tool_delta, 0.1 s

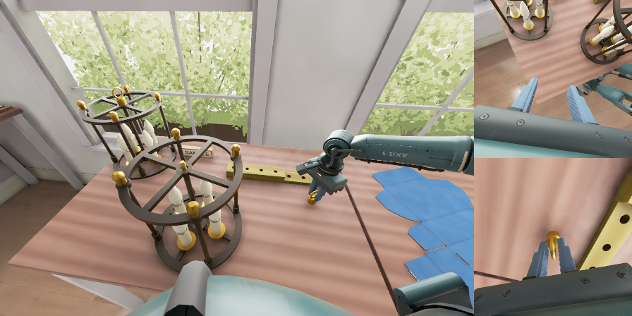R 262 477 362, 0 100 -1, -39 0 92, 18. L -510 162 240, 29 90 31, 73 0 -69, 51. Base. Camera 517, 0 66 75, 100 0 0

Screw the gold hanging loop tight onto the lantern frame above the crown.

R500500500500500500482 L500500500 B500500500
